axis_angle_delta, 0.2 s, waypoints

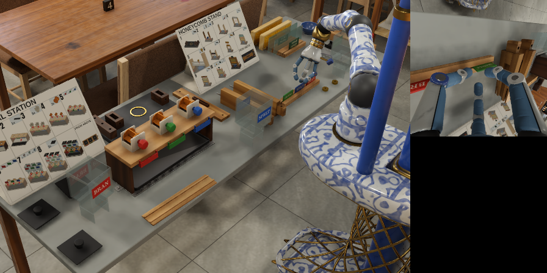R 494 -320 97, 0 52 -85, 50 74 45, 27, tips 0 -22 147, 19 10 146, -19 10 146. Base. Camera -552 1428 1342, 53 -58 -62, -73 -68 1

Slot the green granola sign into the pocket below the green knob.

position: 0.0 0.1 -0.4; rotation: -0.93 0.35 0.10 0.3; gripper: 2.7; index: 0.0 0.0 0.0; middle: 0.0 0.0 0.0
base: 0.0 0.0 0.0
